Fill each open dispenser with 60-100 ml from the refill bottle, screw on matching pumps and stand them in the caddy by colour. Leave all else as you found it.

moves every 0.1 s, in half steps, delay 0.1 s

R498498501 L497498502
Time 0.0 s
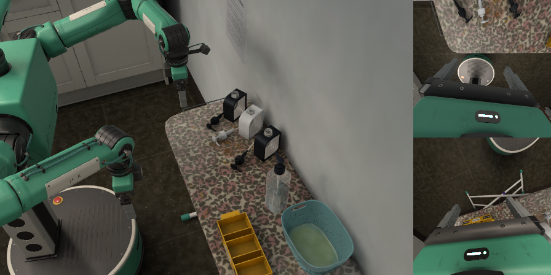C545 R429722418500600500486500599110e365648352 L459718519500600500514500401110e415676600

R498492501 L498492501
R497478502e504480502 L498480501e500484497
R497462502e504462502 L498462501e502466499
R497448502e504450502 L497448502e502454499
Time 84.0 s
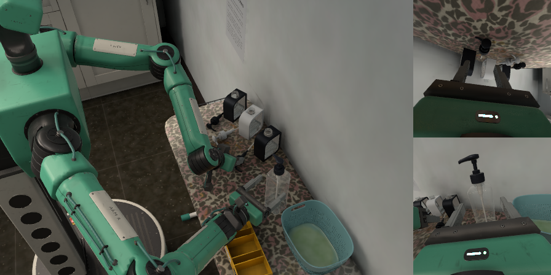C545 R525750439576500565565500424084e444692339 L500765490544564563418500558058e444697537

R461496472
R480496487
hold
hold
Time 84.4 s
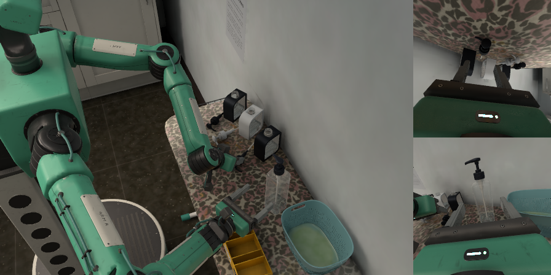C545 R518749433576500566566500424084e440690336 L500765490544564563418500558058e444697537

hold
hold
hold
R496496505
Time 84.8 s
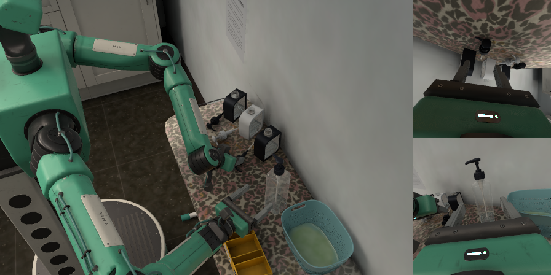C545 R518749433575500566566500425084e440690336 L500765490544564563418500558058e444697537

hold
hold
hold
hold
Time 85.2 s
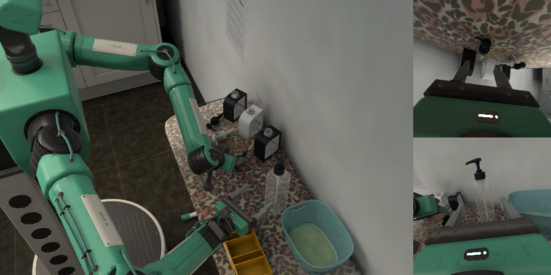C545 R518749433575500566566500425084e440690337 L500765490544564563418500558058e444697537

hold
hold
hold
hold
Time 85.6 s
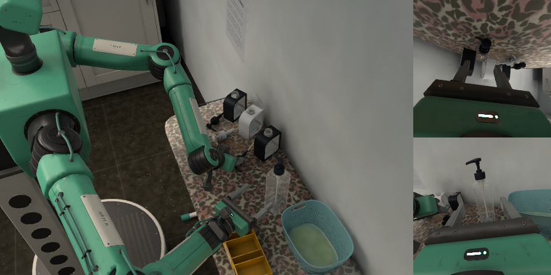C545 R518749433575500566566500425084e440690337 L500765490544564563418500558058e444697537

hold
hold
hold
hold
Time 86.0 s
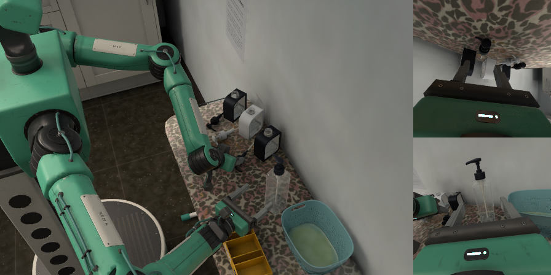C545 R518749433575500566566500425084e440690337 L500765490544564563418500558058e444697537

hold
hold
hold
hold
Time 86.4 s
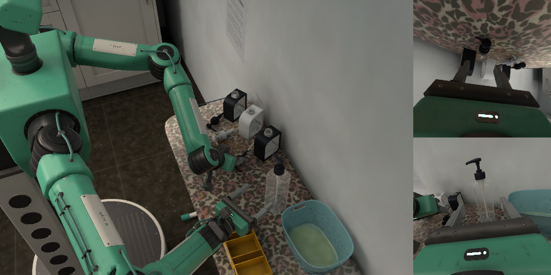C545 R518749433575500566566500425084e440690337 L500765490544564563418500558058e444697537

hold
hold
hold
hold
